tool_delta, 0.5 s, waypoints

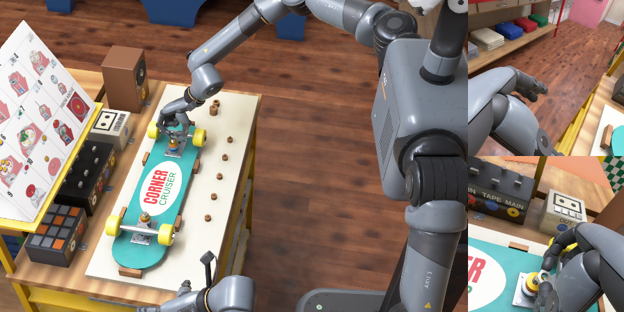R -169 1207 1244, -3 97 -26, -90 8 42, 5, tips 17 30 107, 25 59 109, 6 44 68, -13 42 61. L -142 1147 656, -35 69 63, 80 -14 59, 96, tips 17 13 122, 29 -106 123, 6 -107 125, -18 -107 121. Camera 1313, 1 72 69, 100 -1 0

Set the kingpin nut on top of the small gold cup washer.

R504502509500500500497t501502499i500498499m500500500r500500500 L500500500
